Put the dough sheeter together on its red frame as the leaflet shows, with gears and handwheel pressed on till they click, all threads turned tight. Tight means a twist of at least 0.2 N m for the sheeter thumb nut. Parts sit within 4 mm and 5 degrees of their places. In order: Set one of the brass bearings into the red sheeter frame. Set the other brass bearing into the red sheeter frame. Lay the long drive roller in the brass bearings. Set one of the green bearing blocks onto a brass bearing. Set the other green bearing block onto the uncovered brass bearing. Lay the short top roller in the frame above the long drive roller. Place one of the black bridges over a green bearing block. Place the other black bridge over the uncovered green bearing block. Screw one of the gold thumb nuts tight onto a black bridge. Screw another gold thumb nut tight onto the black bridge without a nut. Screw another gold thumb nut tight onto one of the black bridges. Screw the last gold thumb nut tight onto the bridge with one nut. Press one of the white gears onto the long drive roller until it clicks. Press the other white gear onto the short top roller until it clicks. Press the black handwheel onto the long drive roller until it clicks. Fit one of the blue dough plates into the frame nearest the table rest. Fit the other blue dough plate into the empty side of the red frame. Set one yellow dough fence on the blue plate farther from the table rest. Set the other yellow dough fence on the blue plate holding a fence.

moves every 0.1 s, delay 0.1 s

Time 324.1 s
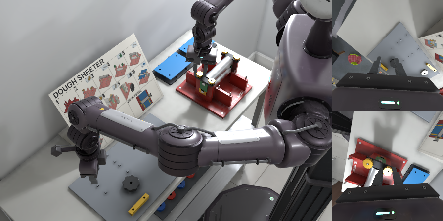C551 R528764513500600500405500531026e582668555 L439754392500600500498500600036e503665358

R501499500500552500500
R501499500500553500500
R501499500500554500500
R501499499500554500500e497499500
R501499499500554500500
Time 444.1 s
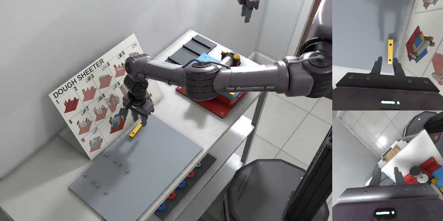C551 R581754590499600500519500402036e652662596 L467785467500600500416500554031e520683426

L498506498500498501500
L501502499
hold
hold
hold
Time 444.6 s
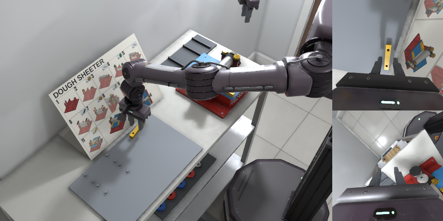C551 R581753590499600500518500402036e653662596 L465788466500600500414500551031e520684427

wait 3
L502499500
hold
hold
L502499499
hold
hold
L502502499
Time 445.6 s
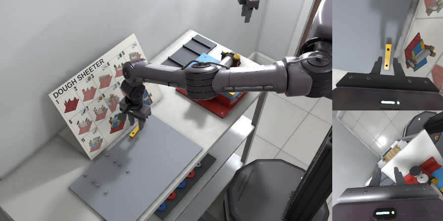C551 R581753590499600500519500402036e652662596 L465788466500600500414500551031e520684427

L502507498
L502511498
L502513499
L502510499
L502506499
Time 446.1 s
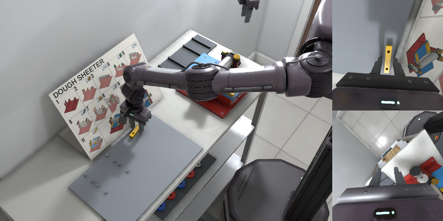C551 R581754590499600500518500402036e652662596 L466794466500600500414500551031e521688429

L502501499501500500500
hold
hold
L501499499
hold
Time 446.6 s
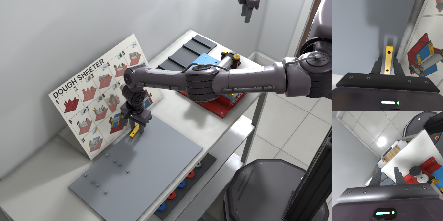C551 R581753589499600500519500402036e652662596 L466794466500600501414500551031e521688429

hold
hold
L501500499500500500469
L501500499499500500500
hold
hold
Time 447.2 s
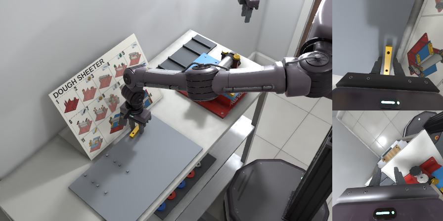C551 R581753589499600500518500402036e652662596 L465794466500600500414500551024e521689431

hold
hold
hold
hold
L502494499
L502488499
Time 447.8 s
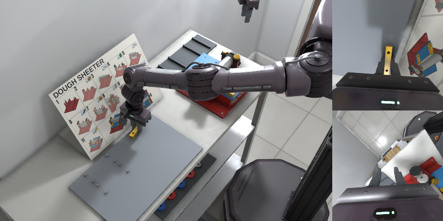C551 R581754590499600500519500402036e652662596 L466794466500600500414500551015e521688430

L505479501500503500500
L511472503500508500500
L519467508500512500500
L527465513500515499500
L533467516500517499500
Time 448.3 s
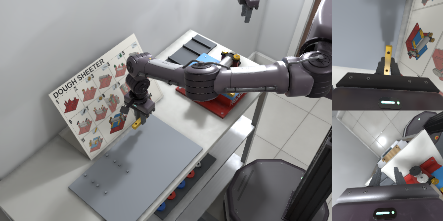C551 R581753589499600500519500402036e653662596 L473779470500600500424500565015e520678421

L536470518500518500500
L539475519500518500500
L540477520500518499500e500485501
L541480521500518499500e500487505
L541482522500518500500e500490508
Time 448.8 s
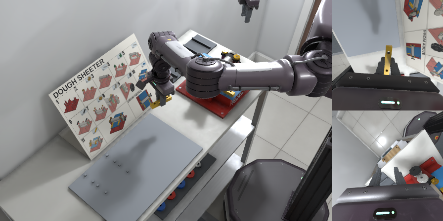C551 R581753590499600500518500402036e652661596 L493765481500600500450500587015e520669418

L542485521500518500500e500492511
L542484523500517499500e501485517
L543487522500517499500e502483521
L543488522500518500500e502488521
L543490522500518500500e502491523
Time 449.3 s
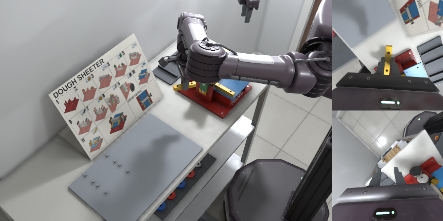C551 R581753590499600500518500402036e652662596 L516758494500600500482500598015e521662425

L543492522500517499500
L544493522500518499500
L544494522500518500500e507490531
L544496522501517500500e511485535
L544498522500517500500e511490535
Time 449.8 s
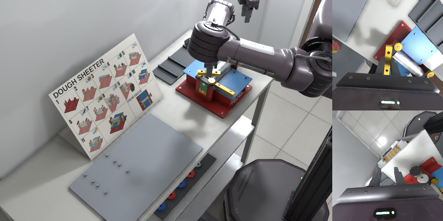C551 R581754590499600500519500402036e652662596 L540755507500600499516501599015e524656441

L543501522500518500500e511499535
L543505522500518499500e513503536
L542509522501518499500
L541513521501517500500
L536520517501516500500
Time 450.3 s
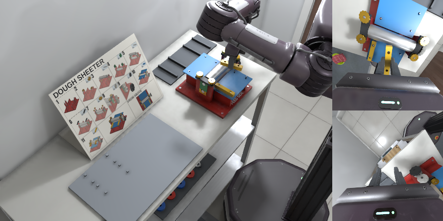C551 R581754590499600500519500402036e652662596 L563759520500600499548501588015e532657461

L529525514500516500500
L518525508500512500500
L509521503501507500500
L503515499501503500500e501513504
L500508498e500510502
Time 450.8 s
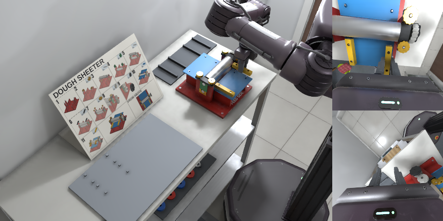C551 R581754590499600500518500402036e652662596 L572771525500600500564501577015e537665471

hold
L500500499
hold
L501499499
hold
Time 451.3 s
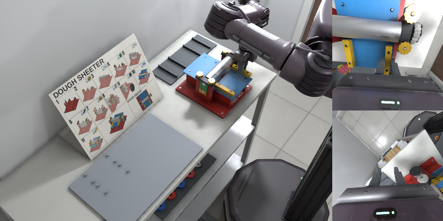C551 R582754590499600500518500402036e652662596 L572772525500600500564500577015e537666471

hold
L500499498
L499499497
hold
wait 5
L500502500500501500500
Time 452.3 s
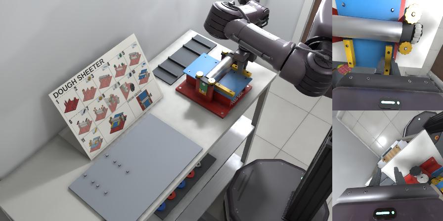C551 R581754590499600500519500402036e652662596 L572771525500600500564501577015e536666471

L500504500
L500504499
L500503499
L500502499
L500502499
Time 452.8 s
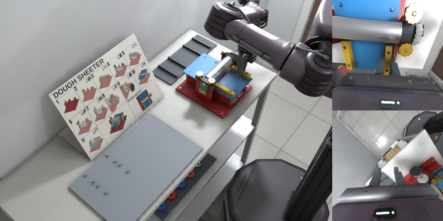C551 R581754590499600500518500402036e652662596 L571774525500600499564501577015e537667471

hold
hold
hold
L501502499
L501505499
L500506498
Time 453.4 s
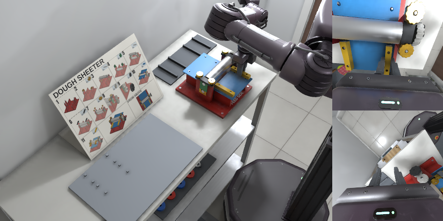C551 R581754590499600500518500402036e652662596 L571775525500600499564501577015e537668472

L500504498
L500502498
hold
hold
L500500499500500499510
L500500499500500499508
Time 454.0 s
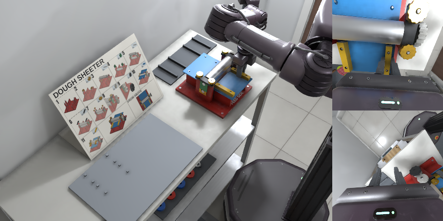C551 R582754590499600500518500402036e652662596 L571777525500600500564500577015e537669472

hold
hold
L501497498
L501493498
L501485498500501500500
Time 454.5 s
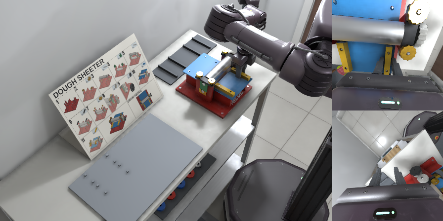C551 R581754590499600500519500402036e652662596 L571776525500600500564500577023e537669471

L501475498500503500500
L500465497500504500500
L499458494500506500500
L497455492500507500500
L496457489500506500500
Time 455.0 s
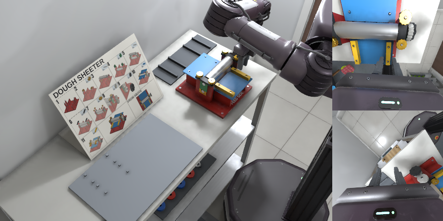C551 R581754590499600500518500402036e652662596 L571759524500600500570500571023e535657466

L496466486500505500500e497477483
L496477485500504500500
L496488488500503500500
L497497491500502500500
L499501494
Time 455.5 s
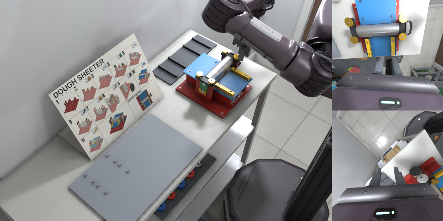C551 R581753590499600500519500402036e652662596 L569746518500600500575500566023e533649458

hold
hold
hold
hold
hold
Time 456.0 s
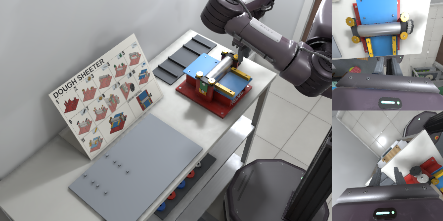C551 R582754590499600500518500402036e652662596 L568746517500600500576500565023e533650458

hold
hold
hold
hold
hold
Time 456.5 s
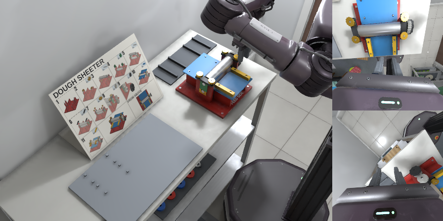C551 R581754590499600500518500402036e652662596 L568746517500600500576500565023e533650458

done
